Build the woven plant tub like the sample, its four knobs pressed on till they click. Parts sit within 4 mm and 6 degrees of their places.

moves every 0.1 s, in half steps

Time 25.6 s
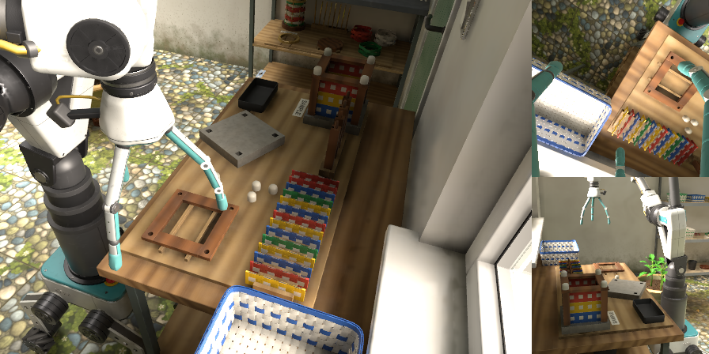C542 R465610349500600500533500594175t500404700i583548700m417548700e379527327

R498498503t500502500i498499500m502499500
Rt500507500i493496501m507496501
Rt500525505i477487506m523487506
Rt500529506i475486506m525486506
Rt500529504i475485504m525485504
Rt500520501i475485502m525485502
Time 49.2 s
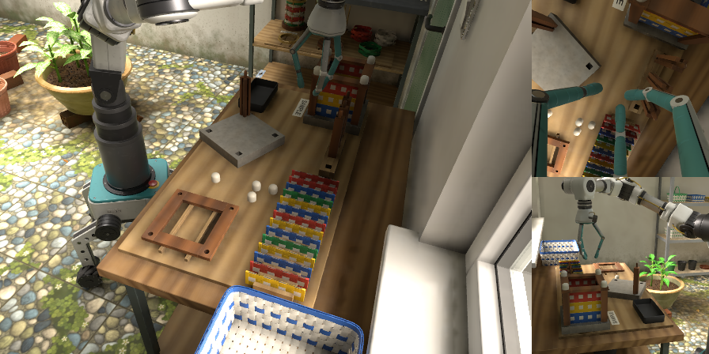C542 R539626470497600501589504455029t500464700i512507700m488507700e459557428

R619506418499470497500
R597508435499476497500
R561512460
R531514479
R510512494
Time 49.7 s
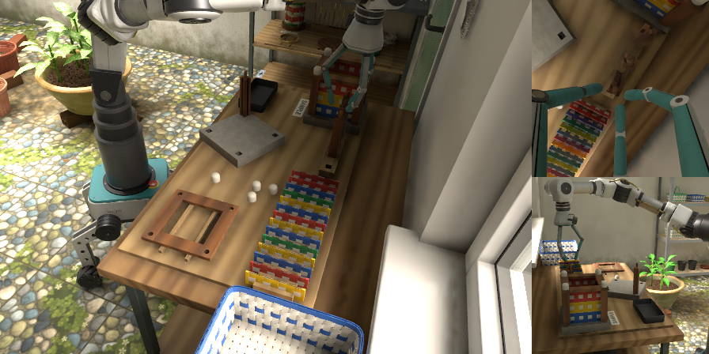C542 R555629459497600501594503467029t500464700i512507700m488507700e469559436

hold
hold
hold
hold
hold
R496514502500498500500e503518495
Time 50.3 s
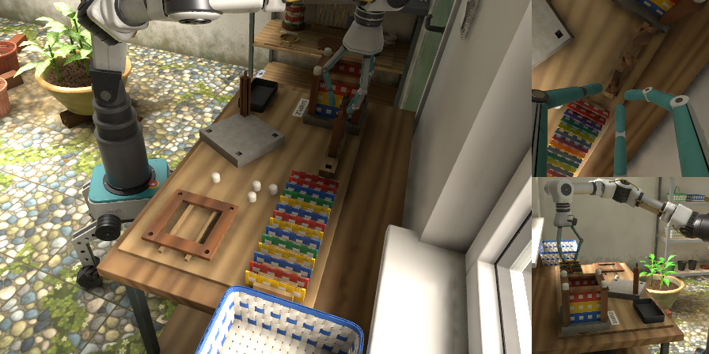C542 R555629459497600501594503467029t500464700i512507700m488507700e469559435

R496532502e504522493
R496548502e503528490
R496550502e505528491
R493544503
R493536503
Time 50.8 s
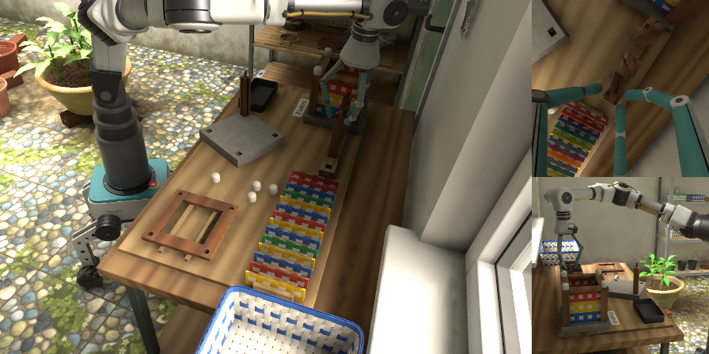C542 R555638459497600501595503468029t500464700i512507700m488507700e470563434

R493524503
hold
hold
hold
hold
Rt500514500i496498500m504498500
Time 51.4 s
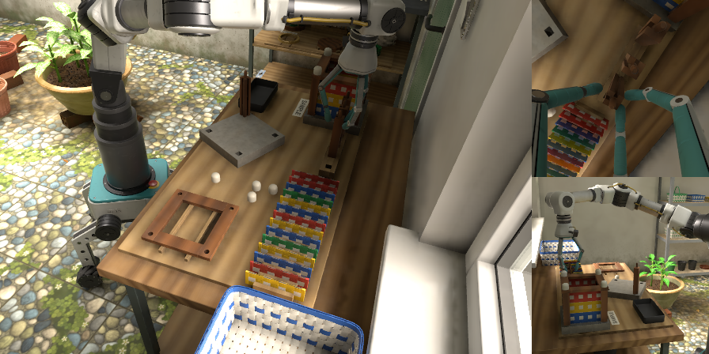C542 R554641459497600501595503468029t500465700i511507700m488507700e470564433

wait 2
Rt500506499i497498499m503497499
Rt500508499i496495499m504495499
Rt500511498i495493499m506493498
Rt500512497i495492498m507491497
Rt500514496i494490497m507489496
Rt500515495i494489495m507488495
hold
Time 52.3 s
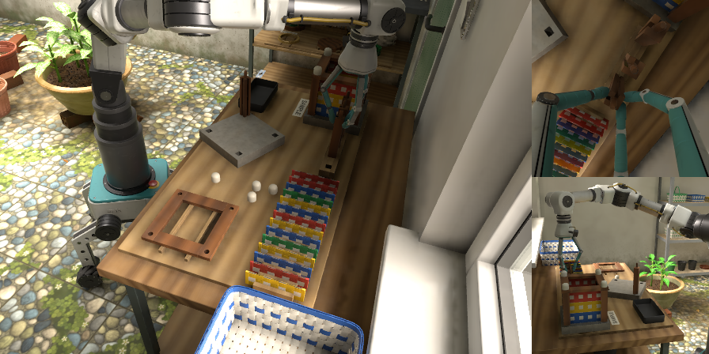C542 R555641459497600501595503468015t500476700i507505700m493506700e470564433

hold
hold
hold
R496486502
R496474502
R497460501
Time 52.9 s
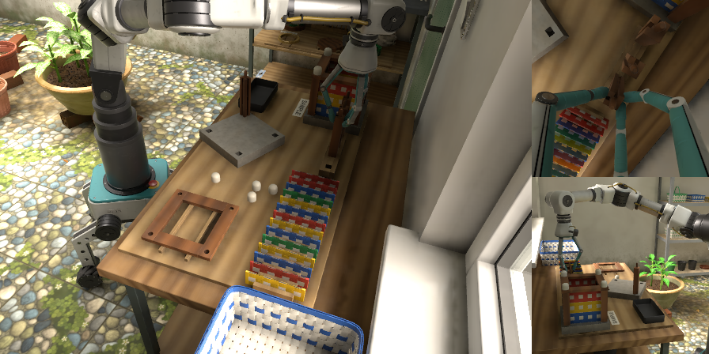C542 R554640459497600501595503468015t500476700i507505699m493505699e470563433

R495452501
R483454506498510499500
R463458511498522499500
R429468518498546499500
R392478524498568499500
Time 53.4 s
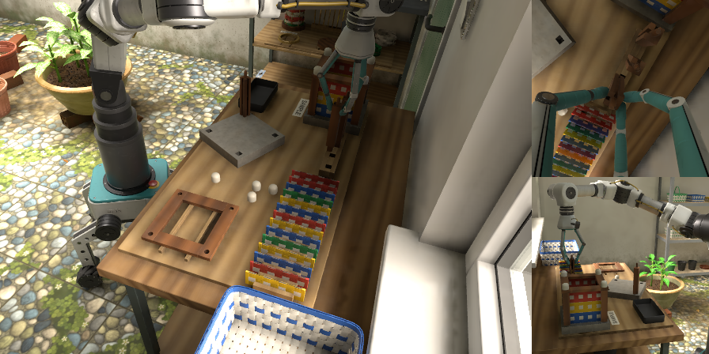C542 R550632460498600500591502459015t500476700i507505699m493505699e466560431

R360486531500590500500
R339488536501606498500e399530419
R328488539501614498500e399550419
R324490541500618500500
R321492542502620501500
